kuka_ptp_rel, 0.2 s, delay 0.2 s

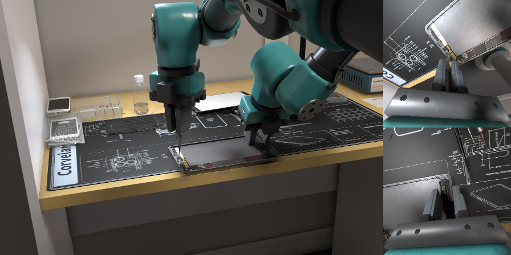R joints -7 64 88 -89 29 100, 809 -116 22, 46 -14 -88, -29 -96 0, 24. L joints -15 75 44 -21 68 -38, 831 63 82, 1 0 -100, -88 -48 -1, 10. Camera 123 465 393, 80 -48 -37, -53 -85 -4

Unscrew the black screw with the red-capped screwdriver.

R: GRIP(0.4)
L: PTP_REL {A1 0.10, A2 0.06, A3 -0.30, A4 0.45, A5 0.10, A6 21.68}
L: GRIP(0.0)
